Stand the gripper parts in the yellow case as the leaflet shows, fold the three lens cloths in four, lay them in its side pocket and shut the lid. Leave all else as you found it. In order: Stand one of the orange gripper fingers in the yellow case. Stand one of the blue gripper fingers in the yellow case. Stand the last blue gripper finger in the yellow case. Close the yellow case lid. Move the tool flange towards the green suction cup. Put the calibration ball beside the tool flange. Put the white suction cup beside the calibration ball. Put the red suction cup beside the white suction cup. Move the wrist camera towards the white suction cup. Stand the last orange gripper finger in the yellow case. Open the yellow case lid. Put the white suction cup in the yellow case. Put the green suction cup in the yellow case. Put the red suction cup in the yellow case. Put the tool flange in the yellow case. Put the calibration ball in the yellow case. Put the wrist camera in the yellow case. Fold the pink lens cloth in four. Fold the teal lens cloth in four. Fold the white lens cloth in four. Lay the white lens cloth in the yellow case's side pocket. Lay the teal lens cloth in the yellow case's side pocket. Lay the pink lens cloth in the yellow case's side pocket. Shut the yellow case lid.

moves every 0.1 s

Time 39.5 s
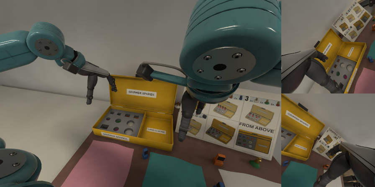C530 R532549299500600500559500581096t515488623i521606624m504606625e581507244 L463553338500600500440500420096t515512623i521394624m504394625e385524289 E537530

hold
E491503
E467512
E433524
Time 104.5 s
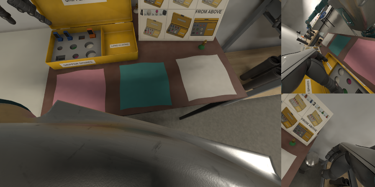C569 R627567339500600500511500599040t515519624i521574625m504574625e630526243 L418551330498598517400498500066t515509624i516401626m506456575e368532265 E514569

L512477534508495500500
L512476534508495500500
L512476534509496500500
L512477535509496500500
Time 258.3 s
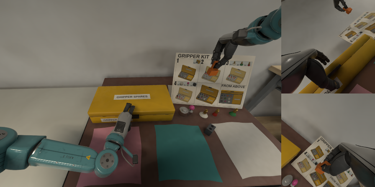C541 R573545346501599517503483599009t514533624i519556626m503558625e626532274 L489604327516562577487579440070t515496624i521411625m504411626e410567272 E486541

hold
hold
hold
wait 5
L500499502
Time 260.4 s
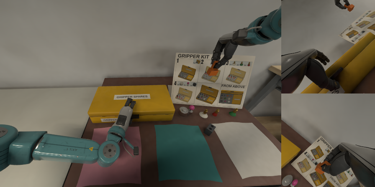C541 R573545346501599517503483598009t514533624i519556626m503558625e626532274 L490602334517561577487579440070t515496624i521411625m504411626e410565273 E486541

L500495502
L500494501
L500493500t500497500
L500493500
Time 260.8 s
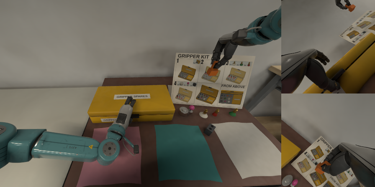C541 R573545346501599517503483598009t514533624i519556626m503558625e626532274 L490600334517561577487579440073t515498624i521411625m504411626e410564274 E486541

L500493500t500496500
L500494500t500496500
L500494500
L500493501t500496501
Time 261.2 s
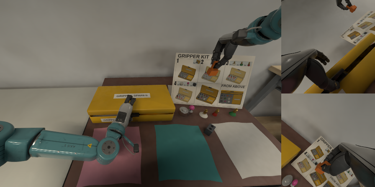C541 R573545346501599517503483598009t514533624i519556626m503558625e626532274 L490598334517561577487579440071t515497624i521411625m504411626e410563274 E486541

L500493501
L500494500
L500494500
L500494501t500496500e501494503
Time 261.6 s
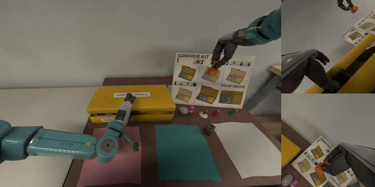C541 R573545346501599517503483598009t514533624i519556626m503558625e626532274 L490595334517561577487579440070t515496625i521411625m504411626e409561274 E486541

L500494501
L501495501
L500495501
L500496501
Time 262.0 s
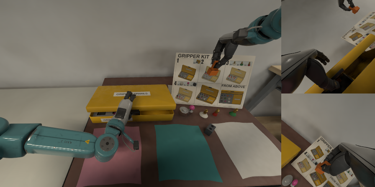C541 R573544346501599517503483598009t514533624i519556626m503558625e626532274 L490593334517561577487579440069t515495624i521411625m504411626e409559274 E486541

hold
Lt501498500
L500500500
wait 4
Lt500499500
hold
L501496501
L501489502499499500500
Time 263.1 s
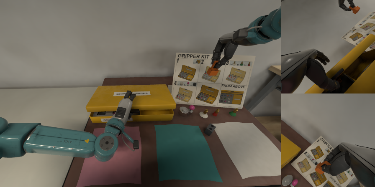C541 R573544346501599517503483598009t514533624i519556626m503558625e626532274 L490592335517561577487579440070t515496624i521411625m504411626e409559275 E486541

L501481504
L501474506e498481503
L500471508e499477504
L500470510
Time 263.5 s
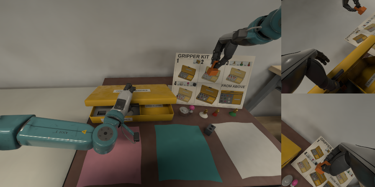C541 R573545346501599517503483598009t514533624i519556626m503558625e626532274 L490582337517562577487579440070t515496624i521411625m504411626e408552276 E486541

L500471512
L499471513
L499472515e498480501
L499473517e501479502
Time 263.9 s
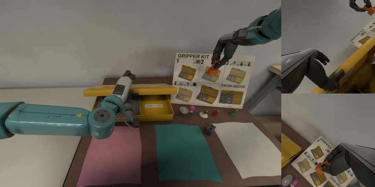C541 R573544346501599517503483598009t514533624i519556626m503558625e626532274 L490570343517562577487578439070t515496624i521411625m504411626e408544276 E486541

L500474518e503481502
L499476520
L499476521
L499478522
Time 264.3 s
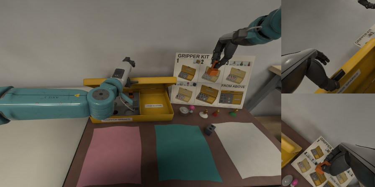C541 R573544346501599517503483598009t514533624i519556626m503558625e626532274 L489560351517562577487578439070t515496624i521411625m504411626e409537277 E486541

L499480524
L499481525e506488502
L499483526e509487503
L499485527t500497501e509491503
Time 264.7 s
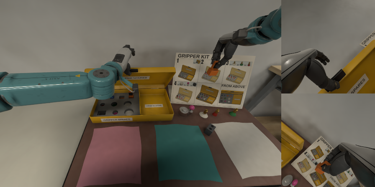C541 R573545346501599517503483598009t514533624i519556626m503558625e626532274 L489552362517562577487578439070t515496624i521411625m504411626e412532278 E486541

L498486528e511494504
L498488528e512494504
L499489529t500498500
L499491529
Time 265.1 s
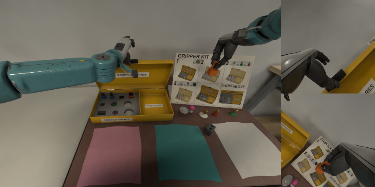C541 R573545346501599517503483598009t514533624i519556626m503558625e626532274 L488546374517562576487578439069t515495625i521411625m504411626e417530280 E486541

L499493530
L499495530
L499497529t499500500
L499498527t499500499e522501505
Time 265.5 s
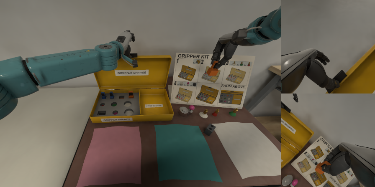C541 R573545346501599517503483598009t514533624i519556626m503558625e626532274 L488544387517562576487578439068t515494625i521411625m504411626e426531283 E486541

L499499523t500501500
L499499518
L499501511t500501500
Lt500501500
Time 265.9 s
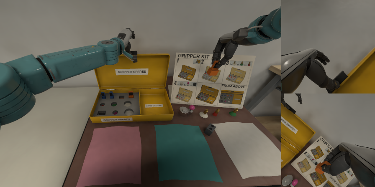C541 R573544346501599517503483598009t514533624i519556626m503558625e626532274 L487544395517562576487578439069t515495625i521411625m504411626e433531284 E486541

L500500501
hold
hold
L500500501
L500501503e503506500
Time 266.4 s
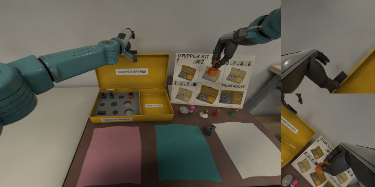C541 R573544346501599517503483598009t514533624i519556626m503558625e626532274 L487544395517562577487578439070t515496625i521411625m504411626e434532284 E486541

L500501504501501501500e504510502
L499501505
L499501506
L500500506
